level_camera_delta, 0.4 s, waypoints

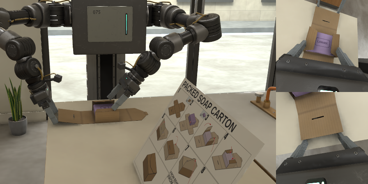R -313 533 1268, 40 91 9, 22 0 -98, 101. L -90 487 1312, -66 74 -12, -22 -3 98, 101. Base. Camera 550, 1 32 95, 100 -2 0

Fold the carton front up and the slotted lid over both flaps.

R524450504503500489500 L500503500501500500501 B500500500
